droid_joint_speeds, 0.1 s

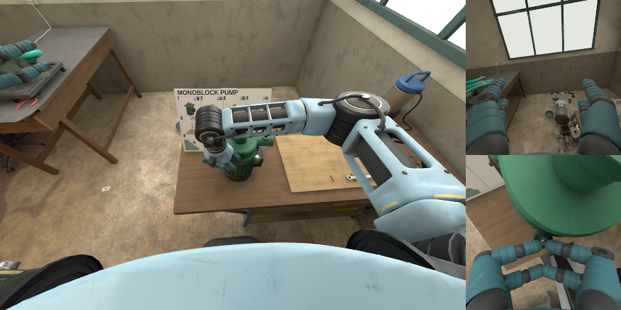R joints 82 14 -94 103 -104 91 24, 391 10 192, 8 -9 -99, -42 -91 4, 3, tips 19 -9 109, 19 10 109, -19 4 107, -19 -5 106. L joints -7 47 47 137 -128 60 -83, 477 426 527, 100 4 -7, 3 -99 -14, 112, tips 19 66 131, 19 -66 131, -19 -66 131, -19 66 131. Torso joints 768. Base. Camera 122 -3 675, 53 -4 -84, -8 -100 0

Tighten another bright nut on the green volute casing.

[-0.03, -0.04, 0.03, -0.04, -0.03, 0.03, 0.46, 1.00, 0.000, 0.000, 0.000, 0.000, 0.000, 0.000, 0.000, 0.000, 0.000, 0.000, 0.000, 0.000, 0.00, 0.00, 0.00, 0.00, 0.00, 0.00, 0.00, 0.00, 0.000, 0.000, 0.000, 0.000, 0.000, 0.000, 0.000, 0.000, 0.000, 0.000, 0.000, 0.000, 0.000, 0.000, 0.000, 0.00]
